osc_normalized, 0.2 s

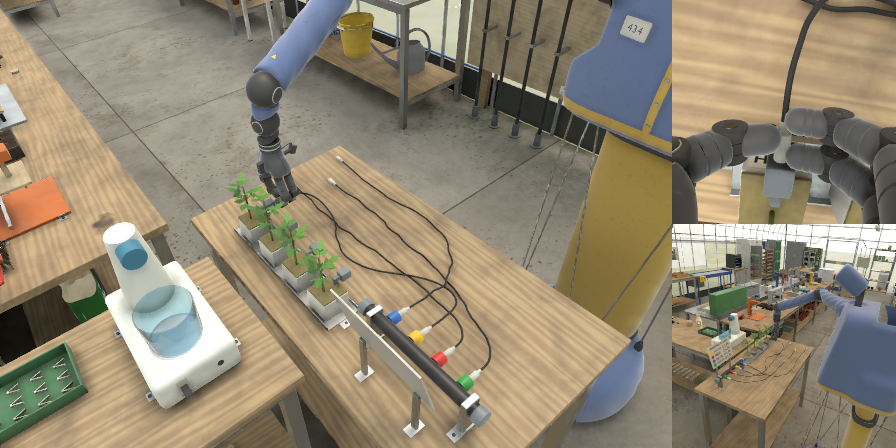R 819 -600 933, 1 0 -100, -10 99 0, 2, tips 0 -14 159, 15 10 160, -15 12 161. Base. Camera 1276 455 1849, -38 -63 -67, -81 58 -8

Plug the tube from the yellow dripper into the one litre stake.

[0.023, 0.003, 0.000, 0.000, 0.000, 0.000, 1.00, 0.000, 0.000, 0.000, 0.000, 0.000, 0.000, 0.000, 0.000, 0.000, 0.000, 0.000, 0.000]
